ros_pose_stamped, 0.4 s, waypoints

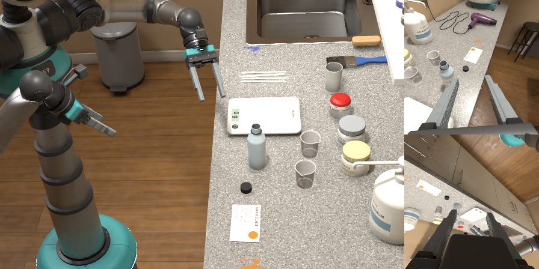R 397 -20 299, 5 58 -81, -99 13 4, 58. L 409 313 205, 74 -35 -58, -36 -93 10, 50. Camera 1538 -603 1333, -60 46 -66, 66 75 -8
right_pose: {position: {x: 0.3971, y: -0.0197, z: 0.2990}, orientation: {x: -0.622, y: 0.720, z: 0.216, w: 0.219}}
right_gripper: {position: 0.0580}
left_pose: {position: {x: 0.4095, y: 0.3134, z: 0.2050}, orientation: {x: 0.877, y: -0.138, z: 0.442, w: 0.128}}
left_gripper: {position: 0.0504}

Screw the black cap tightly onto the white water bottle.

right_pose: {position: {x: 0.4161, y: 0.0322, z: 0.2779}, orientation: {x: -0.520, y: 0.844, z: 0.123, w: 0.059}}
right_gripper: {position: 0.0530}
left_pose: {position: {x: 0.4941, y: 0.2712, z: 0.0941}, orientation: {x: 0.874, y: -0.082, z: 0.477, w: 0.045}}
